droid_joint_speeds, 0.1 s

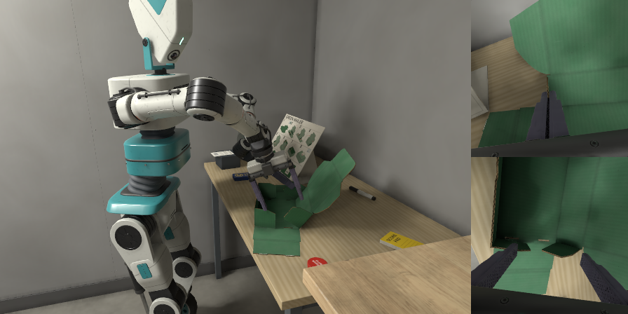R joints 102 32 -121 109 69 -56 -5, 502 -122 887, 35 7 -93, 94 0 35, 117. L joints 80 23 -117 107 -161 82 -69, 543 109 852, 76 12 -63, 10 -99 -7, 2. Torso joints 390. Base. Camera 474 -1093 1342, -13 95 -29, 99 13 -2

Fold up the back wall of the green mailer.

[0.00, -0.01, 0.00, 0.00, 0.00, -0.01, 0.01, 0.07, 0.61, -0.98, -1.48, 0.02, -0.05, 0.30, 1.80, 1.00, 0.000, 0.000, 0.000, 0.00]
